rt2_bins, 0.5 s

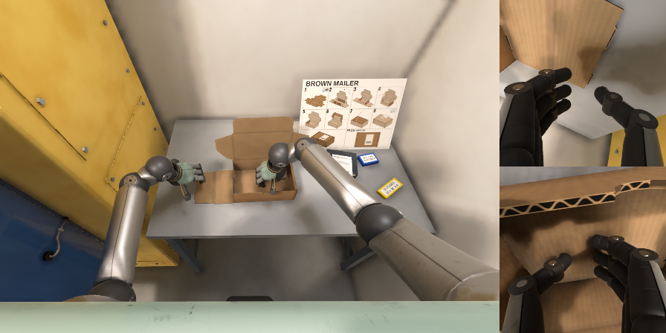R 608 -75 874, 22 9 -97, -3 100 8, 26, tips 0 -23 145, 23 19 146, 0 21 146, -23 21 147. L 593 218 908, 43 -18 -89, -24 92 -30, 29, tips 0 24 145, 23 -22 147, 0 -22 147, -23 -22 147. Base. Head 0 54. Camera 121 1 1644, 58 0 -81, 0 -100 0

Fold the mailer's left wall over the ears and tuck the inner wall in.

0 128 128 128 128 128 128 203 128 128 128 128 131 128 128 128 128 128 128 128 121 119 103 128 128 132 196 128 128 128 128 128 128 128 128 128 128 128 128 128 128 128 128 128
